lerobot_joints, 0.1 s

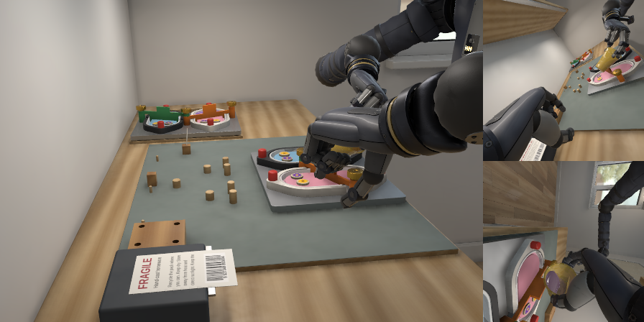R joints 54 32 -72 129 46 -49 -43, 409 75 115, 68 37 -63, -47 88 1, 53, tips 15 12 125, 24 80 125, 6 79 125, -10 43 56, -22 42 51. L joints 33 71 -25 86 128 -67 -67, 525 367 147, 19 -36 -91, -42 81 -41, 22, tips 15 -21 124, 15 -72 125, 6 -43 74, -10 -40 66, -22 -39 59. Torso joints 636. Base. Camera 683 869 360, -8 -94 -33, -99 10 -3
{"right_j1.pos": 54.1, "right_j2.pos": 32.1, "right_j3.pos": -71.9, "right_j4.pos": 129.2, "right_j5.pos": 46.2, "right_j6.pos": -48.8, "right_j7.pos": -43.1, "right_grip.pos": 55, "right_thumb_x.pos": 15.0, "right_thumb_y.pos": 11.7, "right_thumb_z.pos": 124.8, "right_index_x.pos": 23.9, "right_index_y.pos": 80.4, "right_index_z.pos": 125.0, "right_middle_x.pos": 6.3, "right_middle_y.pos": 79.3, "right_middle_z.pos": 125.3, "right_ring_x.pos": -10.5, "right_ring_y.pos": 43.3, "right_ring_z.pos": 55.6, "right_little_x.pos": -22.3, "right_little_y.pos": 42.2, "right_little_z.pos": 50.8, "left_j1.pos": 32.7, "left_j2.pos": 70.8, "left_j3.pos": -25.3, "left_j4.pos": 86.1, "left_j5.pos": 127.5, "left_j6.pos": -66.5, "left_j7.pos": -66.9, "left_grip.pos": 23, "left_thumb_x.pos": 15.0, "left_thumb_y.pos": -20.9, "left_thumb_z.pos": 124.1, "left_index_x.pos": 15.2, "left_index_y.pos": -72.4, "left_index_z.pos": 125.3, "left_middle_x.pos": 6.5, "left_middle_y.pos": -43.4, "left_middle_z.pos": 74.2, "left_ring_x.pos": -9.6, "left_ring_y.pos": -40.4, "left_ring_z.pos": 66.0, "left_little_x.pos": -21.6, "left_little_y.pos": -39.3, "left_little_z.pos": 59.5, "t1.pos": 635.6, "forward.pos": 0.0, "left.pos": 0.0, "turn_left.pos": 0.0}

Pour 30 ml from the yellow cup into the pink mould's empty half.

{"right_j1.pos": 52.8, "right_j2.pos": 32.5, "right_j3.pos": -72.0, "right_j4.pos": 130.1, "right_j5.pos": 43.3, "right_j6.pos": -47.8, "right_j7.pos": -43.2, "right_grip.pos": 40, "right_thumb_x.pos": 15.0, "right_thumb_y.pos": 21.7, "right_thumb_z.pos": 124.3, "right_index_x.pos": 22.8, "right_index_y.pos": 75.6, "right_index_z.pos": 125.2, "right_middle_x.pos": 6.2, "right_middle_y.pos": 74.5, "right_middle_z.pos": 124.5, "right_ring_x.pos": -10.2, "right_ring_y.pos": 42.7, "right_ring_z.pos": 55.7, "right_little_x.pos": -21.9, "right_little_y.pos": 42.3, "right_little_z.pos": 50.9, "left_j1.pos": 32.6, "left_j2.pos": 70.8, "left_j3.pos": -25.3, "left_j4.pos": 86.1, "left_j5.pos": 127.5, "left_j6.pos": -66.5, "left_j7.pos": -66.9, "left_grip.pos": 23, "left_thumb_x.pos": 15.1, "left_thumb_y.pos": -20.3, "left_thumb_z.pos": 124.3, "left_index_x.pos": 15.9, "left_index_y.pos": -72.6, "left_index_z.pos": 125.5, "left_middle_x.pos": 6.4, "left_middle_y.pos": -43.5, "left_middle_z.pos": 74.4, "left_ring_x.pos": -9.7, "left_ring_y.pos": -40.3, "left_ring_z.pos": 65.6, "left_little_x.pos": -21.4, "left_little_y.pos": -39.3, "left_little_z.pos": 59.5, "t1.pos": 635.7, "forward.pos": 0.0, "left.pos": 0.0, "turn_left.pos": 0.0}
